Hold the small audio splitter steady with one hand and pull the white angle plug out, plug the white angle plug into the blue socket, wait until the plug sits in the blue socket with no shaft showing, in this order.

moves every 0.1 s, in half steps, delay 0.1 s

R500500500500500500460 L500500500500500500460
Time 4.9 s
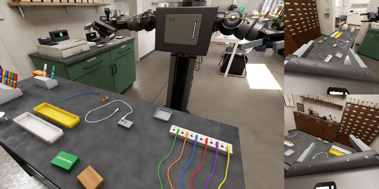C534 R444526427487507401410457509110e420533550 L587527355402517490494525597110e695544403

R502504494502498501460 L489504501502498499460
R507510483504494499460 L475508501506494495460
R511518468507486496460 L451514498509486492460
R516528453510480495469 L428522498512480487460
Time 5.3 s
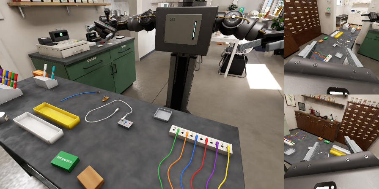C534 R446528423491510401409458504070e419536546 L582529355403521486490521597079e692545399

R521534444514476496500 L411528499515476486460
R524538438514474496500 L404530499517474484460
R524538438514474494500 L404530501518474482468
R524538438516474494500 L404530501518472482500
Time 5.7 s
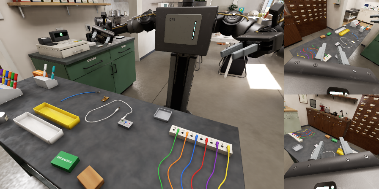C534 R450536411510520402409462483051e418545531 L562535355410534473475512596022e673547385

R524536440516474494500 L404530501518472482500
R524536440516474494500 L404532501518472482500e379450442
R524536440514474494500 L404530501518474482500e387424450
R523536442514472496500 L405530504518474482500e389408459
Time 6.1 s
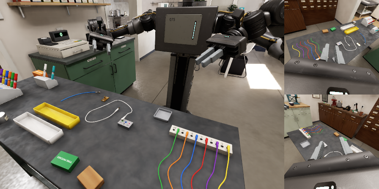C534 R456543398529529409413469462051e419549515 L542541355421549462458504591018e648538373

R523536442514474496500 L407532504518472482500e382402470
R523536442516474494500 L408532502518472482500e374398482
R523536442516474494500 L408530502517472484500e369398499
R523536442514474496500 L408530502517472484500e367406513
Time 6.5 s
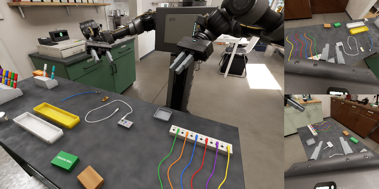C534 R460551385548537420422477442051e423549497 L522548355436562455441499581018e622517369

R523536442514474496500 L407532504518472482500e362408529
R523534442516474496500 L407532506520474483500e358414544
R523536444516474494500 L407532506520474483500e358432558
R523534442516474494500 L407530504518472482500e352456571
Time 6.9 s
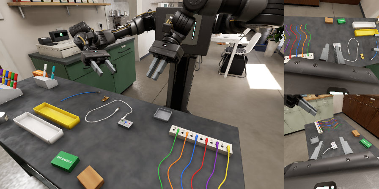C534 R466559373564543436434487426051e429543477 L502555356454575453426497568018e593500377

R522534446514476496500 L411528505517474484500e357474581
R521532450514478496500 L417526507517476486500e363494589
R519528456513482498500e583418393 L427522508514480489500e376510591
R513520462509488498500e587432409 L442518506511482491500
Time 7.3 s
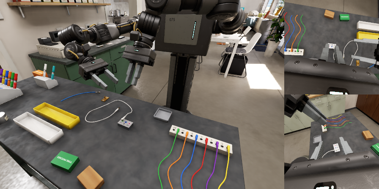C534 R470566363575545452448497415051e444528454 L485560357471585455416499554018e565498395

R505514474506492500500e570462439 L461514505508488494500
R501506484504494501500e544482465 L473508507506492495500
R500504494502496501500 L484506504
hold
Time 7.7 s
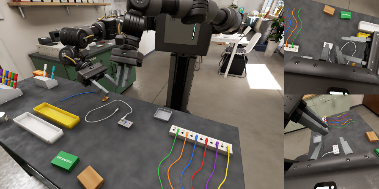C534 R471567359577547457452500412051e454523446 L479562357477587457412501548018e552502408

hold
R501502498
L500500500
hold
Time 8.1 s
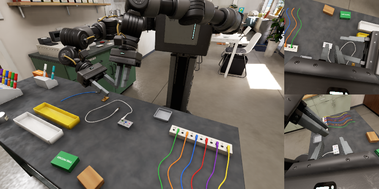C534 R471568359578547458452500412051e454523445 L478562357477587457412500548018e550503411

hold
R500504500 L500504500
R500514500e500514500 L502514501e506510495
R502528501e500528500 L502528501e506526495
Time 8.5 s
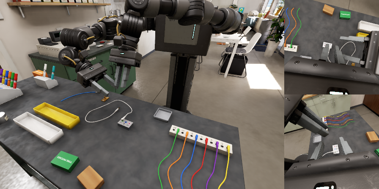C534 R471569359578547458452500412051e454524445 L478563358477587457412501548018e550504410

R500542500e500540500 L500542500502500501500e504538495
R498546499e500542500 L500548500e504542495
R500548500e501544498 L501546498e504542495
R502540501e500540500 L500538500e501538498
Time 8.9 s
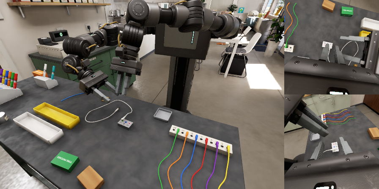C534 R471578359578547458452500412051e455533445 L478573358477588458412500548018e550512409

R502534501e500536500 L500534500e500536500
R500532500e500534500 L500534500e500534500
R500534500e500534500 L500534500e502534501
R500534500e500534500 L500532500e502534501
